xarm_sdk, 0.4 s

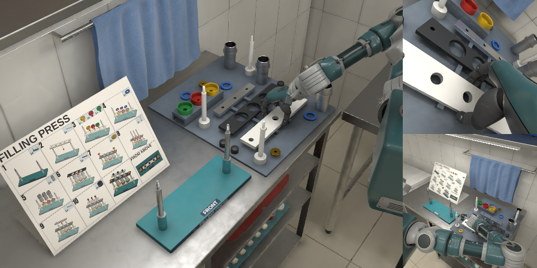R 402 -318 37, -1 -1 -100, 94 -35 -1, 52, tips 15 14 124, 24 80 125, 7 80 125, -10 42 56, -22 42 52. Base. Camera 191 829 1036, 28 -68 -68, -93 -37 -1
arm.set_servo_cartesian([402.4, -317.9, 36.8, -179.4, 0.7, 69.8])
arm.set_gripper_position(457)
arm.move_thumb(15.0, 13.6, 124.5)
arm.move_index(23.5, 80.0, 125.1)
arm.move_middle(6.6, 80.5, 125.0)
arm.move_ring(-9.9, 41.9, 56.3)
arm.move_little(-21.9, 41.5, 51.5)
base.move(0.0, 0.0, 0.0)

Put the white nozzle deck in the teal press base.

arm.set_servo_cartesian([402.8, -316.9, 62.9, -179.6, 0.7, 69.8])
arm.set_gripper_position(329)
arm.move_thumb(18.8, 53.3, 112.3)
arm.move_index(21.6, 58.6, 120.5)
arm.move_middle(6.0, 60.1, 119.2)
arm.move_ring(-10.0, 41.8, 56.1)
arm.move_little(-21.8, 42.2, 51.0)
